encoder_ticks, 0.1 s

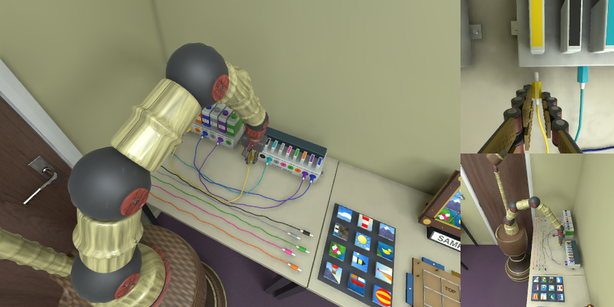R joints 10 27 33 85 2 29 -13, 640 -100 876, 9 0 -100, 2 -100 0, 13. Torso joints 264. Base. Camera 60 -253 1708, 54 25 -80, 44 -90 2
2160,2357,2419,3019,2069,2382,1905,13,264,0,0,2048

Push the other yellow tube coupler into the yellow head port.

2160,2361,2416,3014,2068,2387,1912,0,264,0,0,2048
